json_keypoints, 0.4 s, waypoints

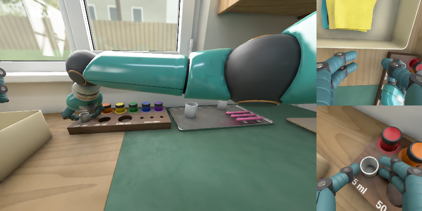R 595 173 56, 58 41 -71, 58 -81 0, 33, tips 0 -25 146, 12 25 147, -12 25 147. L 446 264 163, 18 -1 -98, 98 0 18, 42, tips 0 30 145, 12 -29 147, -12 -29 147. Base. Head -12 22. Camera 199 -19 234, 91 -19 -37, -21 -98 0
{"right": {"points": [525.7, 123.6, 140.8, 579.2, 194.5, 55.8, 610.2, 151.5, 56.0], "thumb": [0.0, -25.3, 145.8], "index": [11.5, 25.1, 146.8], "middle": [-11.5, 24.7, 147.3]}, "left": {"points": [425.3, 265.3, 281.6, 476.9, 264.2, 168.9, 415.9, 264.3, 158.0], "thumb": [0.0, 30.2, 145.3], "index": [11.5, -29.1, 146.6], "middle": [-11.5, -28.7, 146.8]}, "base": [0.0, 0.0, 0.000], "head": [-0.209, 0.383]}

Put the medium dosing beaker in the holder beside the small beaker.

{"right": {"points": [525.6, 123.0, 141.0, 576.5, 198.3, 56.8, 612.9, 147.9, 56.7], "thumb": [0.0, -31.9, 145.8], "index": [11.5, 30.6, 146.8], "middle": [-11.5, 30.8, 146.4]}, "left": {"points": [425.1, 265.4, 280.8, 476.6, 264.4, 168.1, 415.8, 264.5, 157.2], "thumb": [0.0, 30.9, 145.3], "index": [11.5, -29.6, 146.7], "middle": [-11.5, -29.3, 146.8]}, "base": [0.0, 0.3, 0.000], "head": [-0.203, 0.401]}
